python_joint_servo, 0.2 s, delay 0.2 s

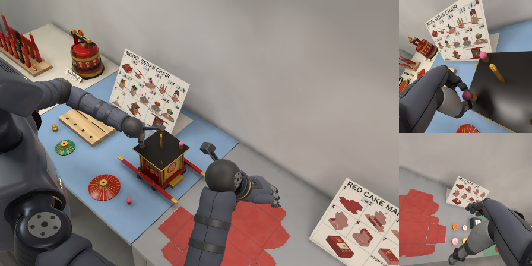R joints 74 59 -46 111 66 -94 40, 540 -300 550, 0 0 -100, 100 0 0, 96, tips 15 -12 123, 21 106 124, 4 106 125, -13 107 122, -28 104 102. L joints 36 48 -64 110 21 -105 120, 458 303 204, 0 -1 -100, -38 -92 1, 4, tips 15 -31 124, 17 -56 125, 6 -45 63, -10 -43 56, -22 -42 51. Torso joints 920. Camera 160 -680 1353, 34 59 -73, 89 -45 6
right.servo_j([1.289, 1.036, -0.798, 1.933, 1.150, -1.647, 0.704])
right.gripper.move(0.096)
right.move_thumb(0.015, -0.012, 0.123)
right.move_index(0.021, 0.106, 0.124)
right.move_middle(0.004, 0.106, 0.125)
right.move_ring(-0.013, 0.107, 0.122)
right.move_little(-0.028, 0.104, 0.102)
left.servo_j([0.634, 0.837, -1.121, 1.919, 0.373, -1.829, 2.092])
left.gripper.move(0.004)
left.move_thumb(0.015, -0.031, 0.124)
left.move_index(0.017, -0.056, 0.125)
left.move_middle(0.006, -0.045, 0.063)
left.move_ring(-0.010, -0.043, 0.056)
left.move_little(-0.022, -0.042, 0.051)
torso.move(0.920)

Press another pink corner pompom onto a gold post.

right.servo_j([1.290, 1.036, -0.798, 1.933, 1.150, -1.648, 0.705])
left.servo_j([0.632, 0.836, -1.118, 1.920, 0.370, -1.830, 2.093])
left.gripper.move(0.000)
left.move_thumb(0.019, -0.060, 0.112)
left.move_index(0.021, -0.028, 0.110)
left.move_ring(-0.010, -0.044, 0.055)
left.move_little(-0.021, -0.042, 0.051)
